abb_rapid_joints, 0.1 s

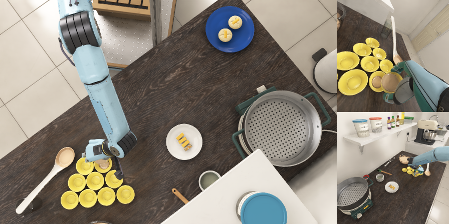R joints -26 53 -1 78 136 -61 -53, 893 123 66, 5 0 -100, 28 -96 2, 59, tips 15 11 124, 24 88 126, 6 82 125, -10 41 61, -21 40 55. Torso joints 592. Camera 859 406 1434, -12 -4 -99, -14 99 -2
MoveAbsJ [-25.9,53.5,-0.9,78.4,136.3,-61.0,-53.4], vmax, fine, tool0;
g_MoveTo 59.3;
Set_thumb [15.1,10.9,124.4];
Set_index [23.8,88.4,125.6];
Set_middle [6.0,82.0,125.0];
Set_ring [-9.7,40.9,61.3];
Set_little [-21.3,40.2,55.2];
Set_torso [591.6];

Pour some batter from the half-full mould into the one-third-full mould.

MoveAbsJ [-24.0,56.8,1.7,70.5,139.3,-69.8,-62.3], vmax, fine, tool0;
g_MoveTo 44.9;
Set_thumb [15.1,14.1,124.3];
Set_index [23.7,86.5,125.7];
Set_middle [6.0,79.8,124.6];
Set_ring [-9.8,41.1,61.5];
Set_little [-21.0,40.1,55.0];
